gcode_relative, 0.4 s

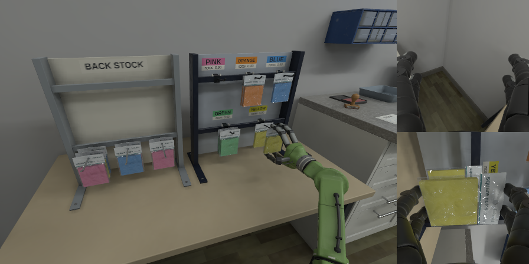R 759 -367 133, 97 23 1, 0 -2 100, 112, tips 18 -64 147, 18 65 147, -18 65 147, -18 -62 147. L 325 587 371, 52 83 -20, 85 -48 21, 126, tips 18 74 147, 18 -74 147, -18 -74 147, -18 74 147. Base. Head -5 27. Camera 124 -7 513, 89 -8 -46, -9 -100 0

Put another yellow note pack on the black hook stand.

T1 G91 G1 X25.6 Y5.3 Z-3.0 A0.0 B0.0 C0.0 S97.5
